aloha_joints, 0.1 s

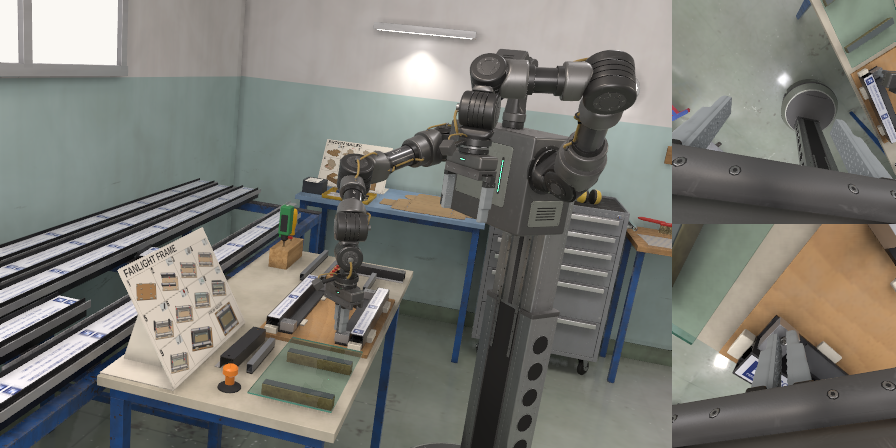R joints 77 -5 -113 62 -65 -1 -34, 531 -13 877, 0 0 -100, 22 -98 0, 8. L joints 144 39 -134 102 -78 38 141, 487 368 1310, 0 0 -100, 0 -100 0, 110. Torso joints 875. Base. Camera 1358 1406 1593, -47 -85 -25, -88 45 11
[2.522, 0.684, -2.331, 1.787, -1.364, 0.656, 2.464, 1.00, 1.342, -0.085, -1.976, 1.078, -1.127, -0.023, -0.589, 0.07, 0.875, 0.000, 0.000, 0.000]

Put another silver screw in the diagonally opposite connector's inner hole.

[2.521, 0.683, -2.331, 1.785, -1.365, 0.657, 2.463, 1.00, 1.342, -0.086, -1.978, 1.075, -1.125, -0.022, -0.594, 0.00, 0.875, 0.000, 0.000, 0.000]
